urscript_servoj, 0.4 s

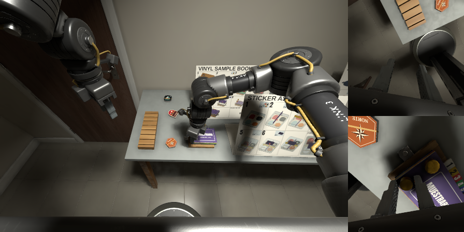R joints 93 12 -113 104 -68 -2 117, 466 -97 52, 0 0 -100, 90 -44 0, 29. L joints 133 32 -110 128 -71 31 145, 410 210 312, 0 0 -100, -64 -77 1, 40. Torso joints 782. Base. Head 0 50. Camera 127 0 623, 64 0 -77, 0 -100 0
servoj([1.6303, 0.2125, -1.9720, 1.8196, -1.1799, -0.0322, 2.0459]) # right
rq_move(188) # right
servoj([2.3165, 0.5636, -1.9202, 2.2333, -1.2314, 0.5352, 2.5238]) # left
rq_move(163) # left
set_torso([0.782])
set_base([0.000, 0.000, 0.0000])
set_head([0.0017, 0.8725])

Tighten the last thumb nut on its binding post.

servoj([1.6894, 0.1822, -2.0654, 1.8303, -1.0891, 0.0002, 1.1252]) # right
